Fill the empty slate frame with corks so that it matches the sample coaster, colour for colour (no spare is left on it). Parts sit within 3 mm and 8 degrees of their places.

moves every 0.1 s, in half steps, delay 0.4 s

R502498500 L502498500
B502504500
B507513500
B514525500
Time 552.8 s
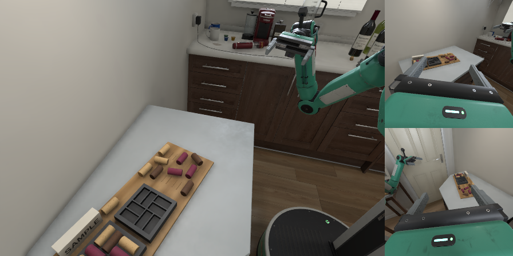C539 R579556418445519419417495555110e654627468 L560563259443513581582512555110e658621220

B520535500
B524544500
B527549499
B529552499
B528551500
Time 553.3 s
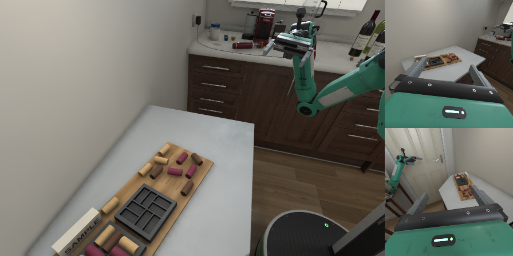C539 R572556409445518419417495555110e646627459 L553563251443513581582513555110e651621211

B525545500
B521538500
B516529500
B509517500
hold
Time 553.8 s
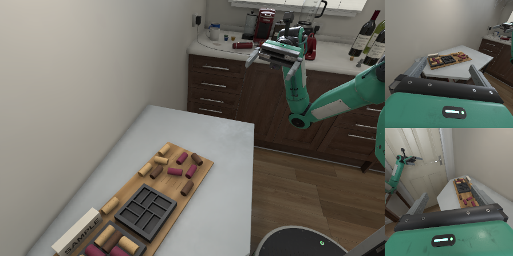C539 R554556385445519419417495555110e631627439 L535564227443513581582512555110e635621190

R507500507
hold
hold
hold
hold
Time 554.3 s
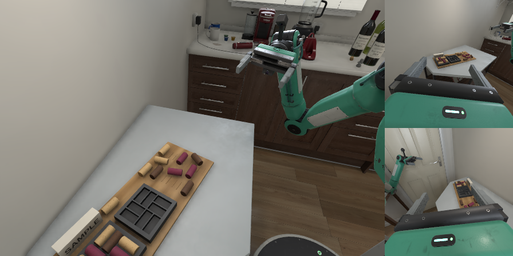C539 R548556377445519419417495555110e622627427 L528563219444513582582512555110e626621179

hold
hold
R493504491501510496460
R483510481502522490460
R472514473502528486460
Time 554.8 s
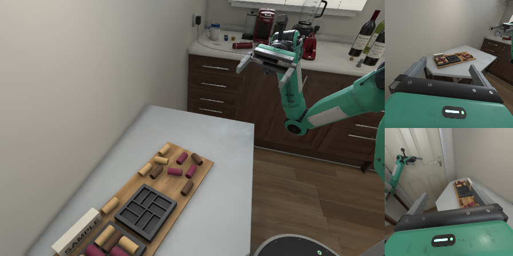C539 R547556377445519419417495555110e622627427 L528563218443513581582512555110e626621179

R458518469502532484500
R446518471502534484500
R437518472502534484500e437488490
R436520468503534482500e424490478
R443520461503534482500e418490467
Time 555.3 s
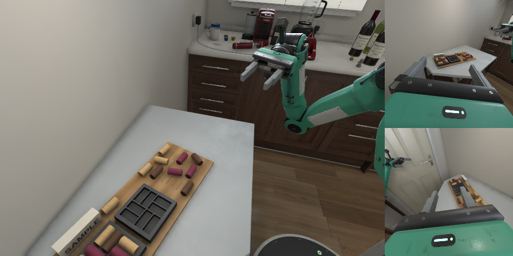C539 R542559372434525429427501568056e622626428 L528563218443513581582512555110e626621179

R456518455502534484500e417492459
R467520450502534484500e417492449
R481520451504534484500e418490441
R491518450505534483500e422478454
R501518456503534482500e426458479
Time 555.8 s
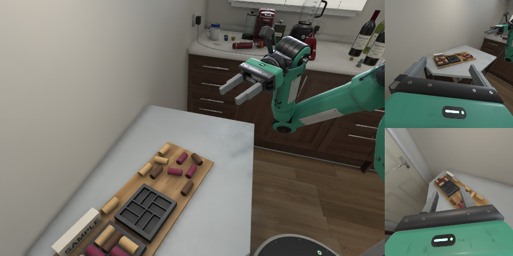C539 R525565362420538454453508588056e605623424 L528564218443513581582512555110e626621179

R502518462502534484500e429448491
R489520464502534484500e425444487
R475520464503532482500e425440476
R471516463502530484500e427426487
R473514464502528486500e422380520
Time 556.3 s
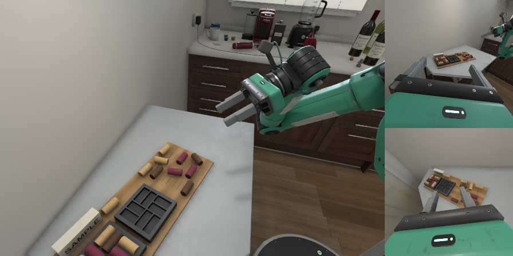C539 R521571349417552482486510598056e583617412 L528564218443513581582512555110e626621179

R475516466502528486500e421340530
R470518469500532484500e427332513
R471518467501532482500e440354485
R475516468501532482500e451374464
R483510477500528484500e466408458
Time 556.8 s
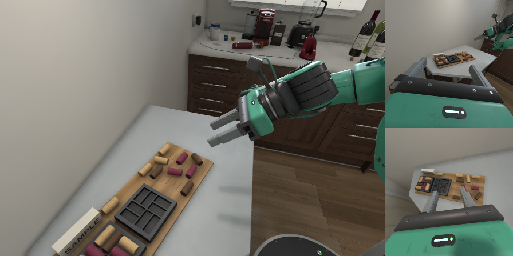C539 R514576339423564509517507598056e562596411 L528564218443513581582512555110e626621179

R490506486500520488500e480442471
R497502493499510494500e491472482
hold
hold
R502500502500500500500
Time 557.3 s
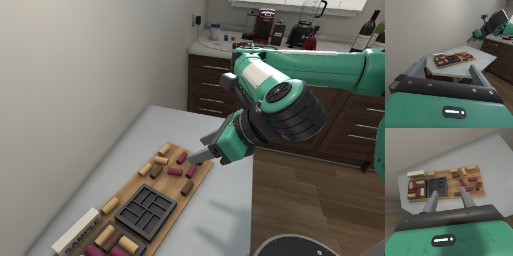C539 R506582330441574532547500588056e546556404 L528564218443513581582512555110e626621179

hold
hold
R504498501
hold
hold
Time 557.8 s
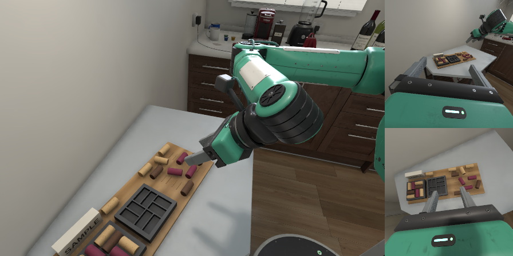C539 R506582330442574533549500587056e545555403 L528564218443513581582512555110e626621179

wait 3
R504496503
hold
hold
R503502505
R503524509498500500500e504488513
R502548514498500498500e507472523
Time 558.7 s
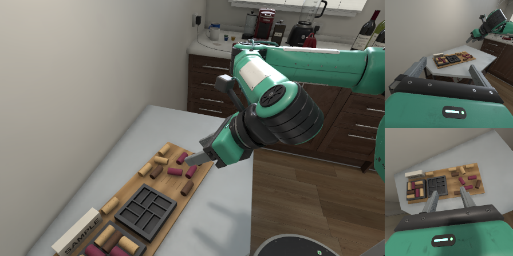C539 R506581330442574533549500587056e545554403 L528564218443513581582512555110e626621179

R501572522499500496500e508466526
R502594529497500495500e510466528
R501600531497500495500e510488526
R501598531497500495500e511526522
R502590527497500495500e511544520
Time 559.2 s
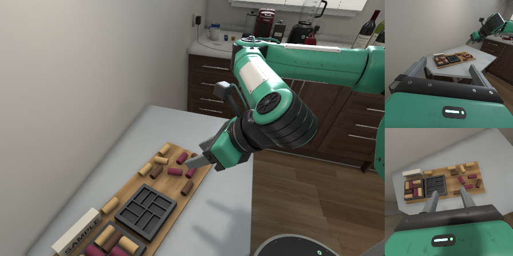C539 R506589332443575532549500587056e547550407 L528564218443513581582512555110e626621179

R502578525497498495500
R502558516
R502536510498500498500
R503516505
hold
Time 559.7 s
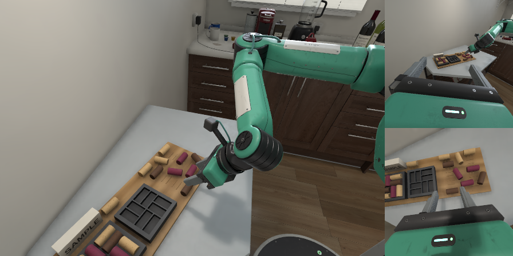C539 R506614339446578530549500587056e549553412 L528563218443513581582512555110e626621179

hold
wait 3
R487512508
R476526511
R480532509
R489530504
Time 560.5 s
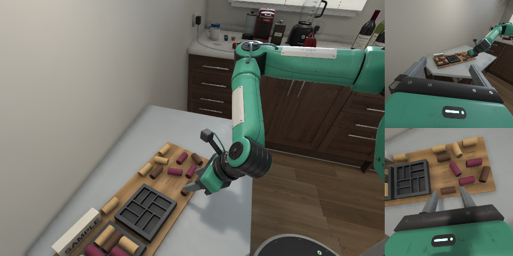C539 R506623341447580529548500587056e550558414 L528564218443513581582512555110e626621179

R498520502
R500512502
hold
hold
R504498501500500500485
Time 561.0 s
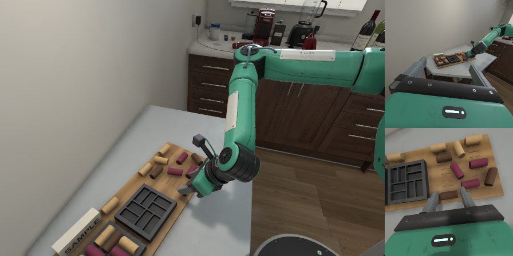C539 R501630343447580529549500587056e551561414 L528564218443513581582512555110e626621179

hold
hold
hold
R502494502
R502474502500500500492
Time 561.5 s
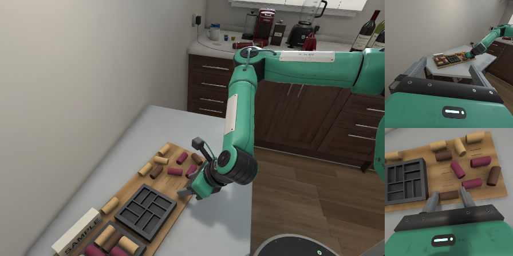C539 R501631343447580529549500587047e551562414 L528563218443513581582512555110e626621179

R498454500498500500500e496472499
R470444483493502505500e491468493
R440446467488502510500
R418466455484500514500
R413486450481500515500
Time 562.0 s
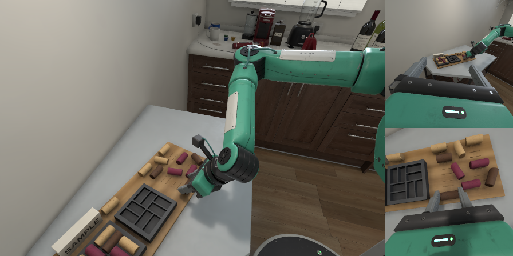C539 R501627343447580529548500587046e551559414 L528563218443513581582512555110e626621179

R429498461484500514500
R453500475488498510500
R479500489
hold
hold
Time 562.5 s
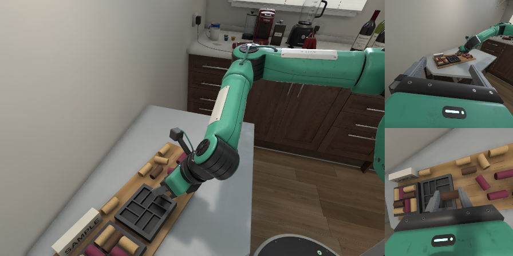C539 R481619332439577519549517586046e547559406 L528564218443513581582512555110e626621179

hold
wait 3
R491514507
R482526511
R486526512
R495520507e499508494
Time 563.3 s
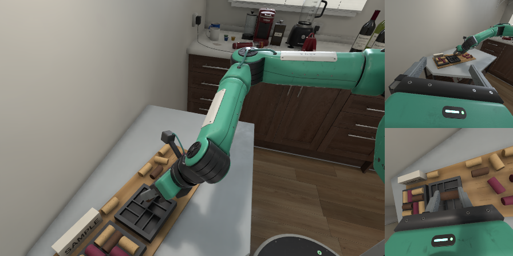C539 R478620330437576517548520586046e547560405 L528564218443513581582512555110e626621179

R499514504502502500500e497500491
R504508503507502497500
R504506501513500492500
R502506500518500489500
R500508500518500489500
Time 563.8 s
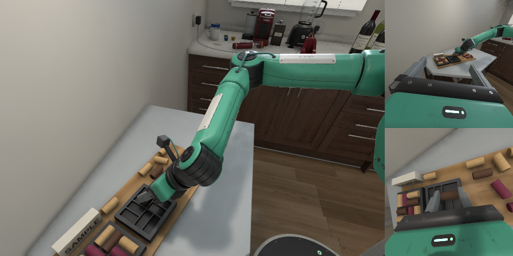C539 R474626332438576517548520585046e547562404 L528563218443513581582512555110e626621179

R500508498518500491500
R500502500511500496500
R502498500
R502498502500500500500
hold
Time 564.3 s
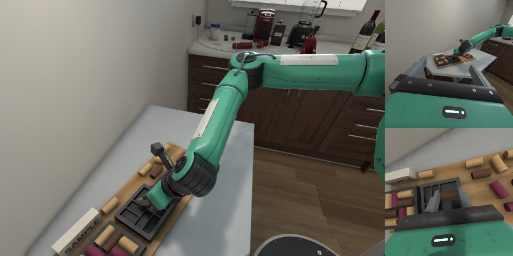C539 R474628331444578528549504587046e544561396 L528564218443513581582512555110e626621179

R502498500500500500510
R502498500500500500505
R502496500
R502486502
R503476505
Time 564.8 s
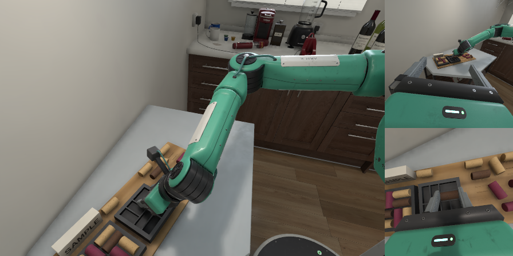C539 R474629331445578531549500587046e543561395 L528563218443513581582512555110e626621179

R500474524
R495476546500500502504
R491482571
R491488586
R491494586502500502500
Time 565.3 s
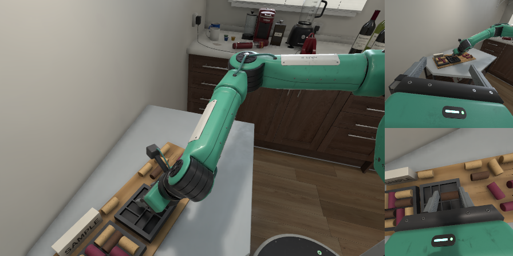C539 R474625332445578531549500587051e544559397 L528564218443513581582512555110e626621179

R491500573e519490545
R494502552
R497500534
R502500516
R503500507
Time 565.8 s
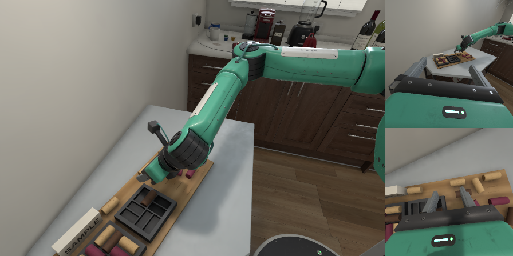C539 R471622350444577531549500587055e548557410 L528563218444513581582512555110e626621179

R502498502
hold
hold
hold
hold
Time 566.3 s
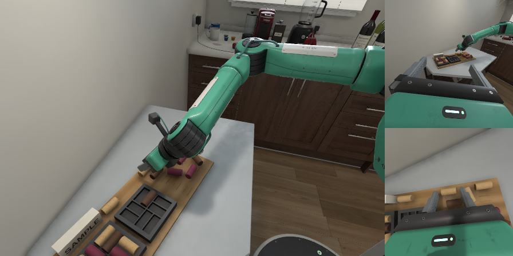C539 R470623358444577532549500587055e551556415 L528563218443513581582512555110e626621179

hold
R489514504
R478528509500502502500
R482534509
R491530507500502500500
R498520502
R502512500
R502504500
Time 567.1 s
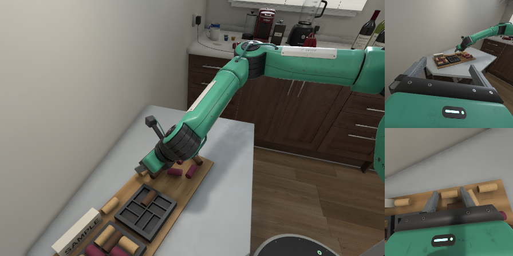C539 R467628359444576532550500587055e550559413 L528564218443513581582512555110e626621179

hold
R502498502
R502498502500500500486
hold
hold
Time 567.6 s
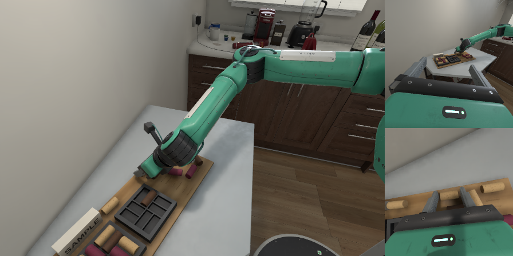C539 R466632359444576532550500586055e550561412 L528564218443513581582512555110e626621179

hold
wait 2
R502494500
R504474501500500500492
R504452499500500502500
R507444481495500503500
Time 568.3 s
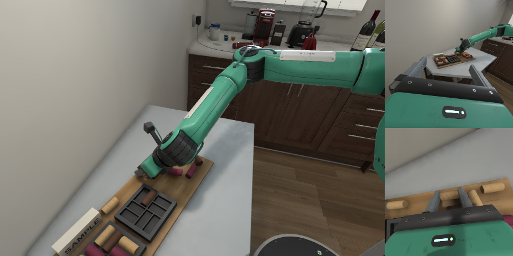C539 R466632359444576533550500586046e550561412 L528563218443513581582512555110e626621179

R513448457491500505500e493478491
R517462432487500506500e488488476
R521482416485498508500e486504470
R521496418484498510500e487514468
R517504432486498510500
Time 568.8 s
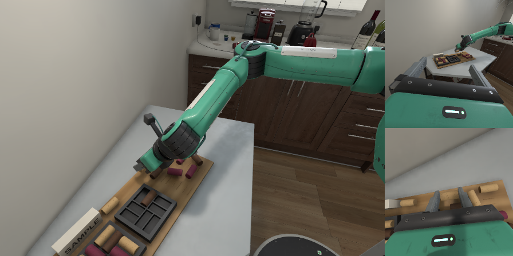C539 R467621354442576530550504586046e549556412 L528563218443513581582512555110e626621179

R513504451489498506500
R511504469491500505500
R506502485
hold
hold
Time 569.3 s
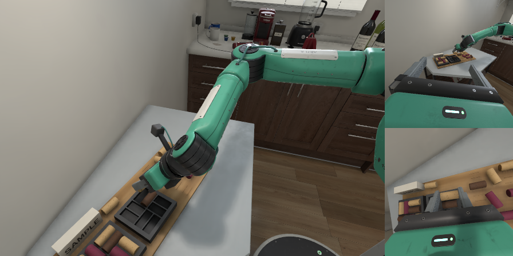C539 R471619335437575519548519586046e547559405 L528564218443513581582512555110e626621179

hold
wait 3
R493512509
R483524516
R486526514
R493518507500498500500
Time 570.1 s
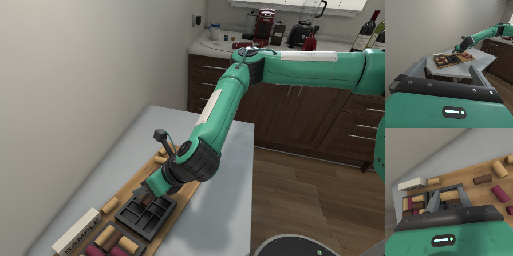C539 R472620333436575518548521585046e546560404 L528563218443513581582512555110e626621179

R499512504504498499500
R503508505507500497500
R504506501511500494500
R502506500518500491500
R500508500520500489500
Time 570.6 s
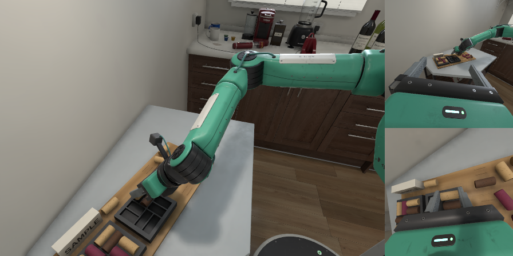C539 R469626335436575518548520585046e547562404 L528564218443513581582512555110e626621179

R500508498518500489500
R500502498511500494500
hold
hold
hold
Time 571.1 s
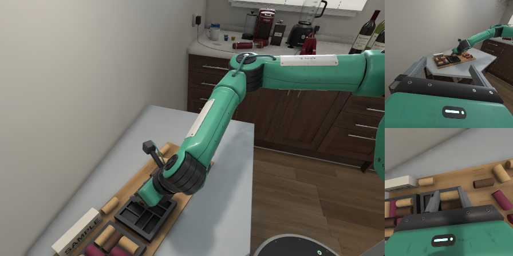C539 R469629334443576530549502587046e544562396 L528564218443513581582512555110e626621179

R502498502500500500510
R502498502500500500505
hold
hold
R504492501
R504482501
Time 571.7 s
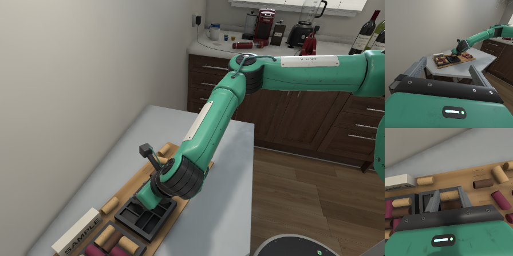C539 R468629334444576532549500587055e544561395 L528563218443513581582512555110e626621179

R510474512
R524472528498502500500e507476533
R539478546498502500504e516480555
R553486563498500498500e524488568
R562494574
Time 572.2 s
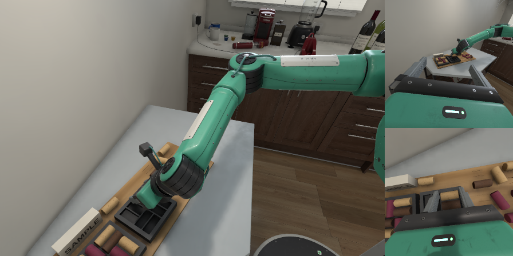C539 R469627334444576532549500587051e544561395 L528564218443513581582512555110e626621179

R563496576498502498500
R563500574
R564500572501502496500
R560502570e544492567
R553502563498502498500e543488561
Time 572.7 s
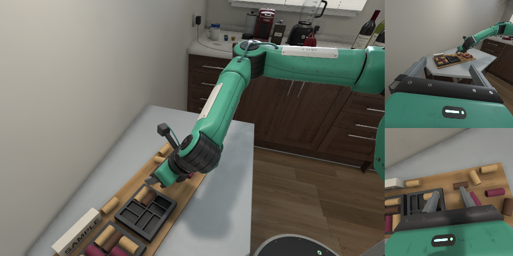C539 R482622350445577531549501587055e551556416 L528563218444513582582512555110e626621179

R543502551498502498500
R531502535
R517502521500500498500
R507502509
hold
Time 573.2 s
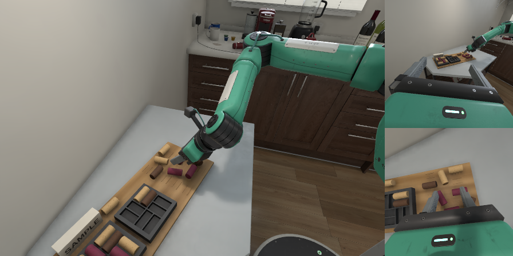C539 R497623368447579531551501586055e563554434 L528564218444513582582512555110e626621179

R502498500
hold
hold
hold
hold
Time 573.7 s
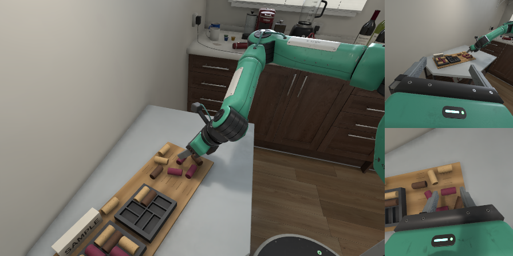C539 R500623372448579531551500586055e565554436 L528563218443513581582512555110e626621179

hold
R489514506500498500500
R478528511
R480532509500498500500
R489528504498498500500
R498522502
R502512502
hold
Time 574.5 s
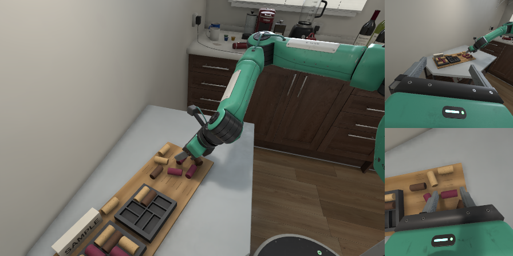C539 R496628373448580530550500587055e565557435 L528564218443513581582512555110e626621179

hold
R504500501500500500486
hold
hold
hold
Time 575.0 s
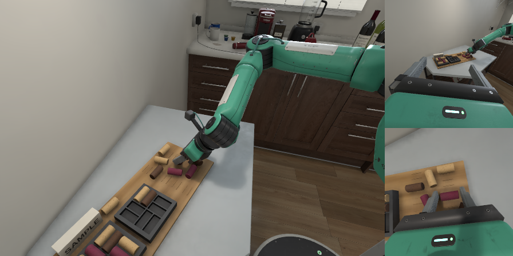C539 R496632373447580529549500587055e565558435 L528563218443513581582512555110e626621179

R502494502500500500492
R502476502
R500454500500498500500e501470506
R495444491498488500500
R491446480498478500500
R484460471496470501500
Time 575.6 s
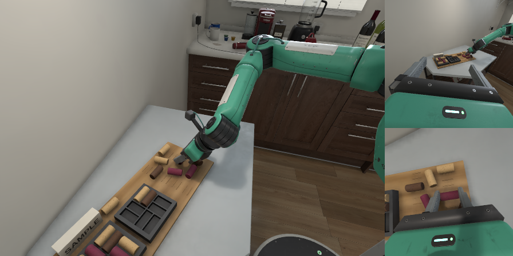C539 R496630373448580529549500587046e565558436 L528564218443513581582512555110e626621179

R479478464494464501500
R477490462494464499500
R478496460494464499500
R478498460494464501500e496492497
R480498460494464499500 Le498498500
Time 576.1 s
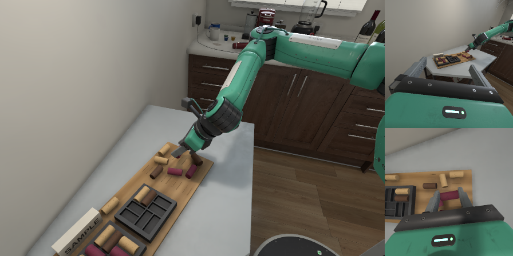C539 R493619368443580517532502595046e566551437 L528563218443513581582512555110e626621179

R480496460494464499500
R480498460494464501500
R480502460494464501500
R478498460494464499500
R480496460494464499500
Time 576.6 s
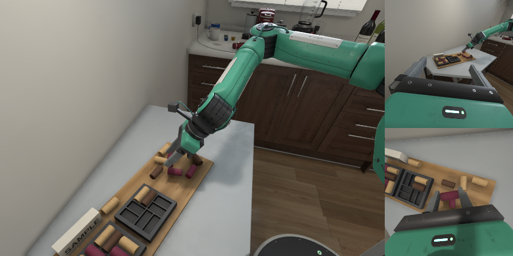C539 R485618355443581491495508600046e565548436 L528563218443513581582512555110e626621179

R480496460494464499500
R480498460494464499500
R480498460494464501500
R482498461494464501500
R482498461494464499500
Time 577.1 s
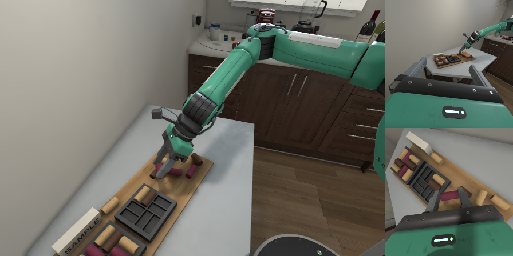C539 R480618345449581469464513593046e562549433 L528564218443513581582512555110e626621179

R482500459494462499500
R482500461494462501500
R485502465494464501500
R488504472496466499500
R491504480496472499500
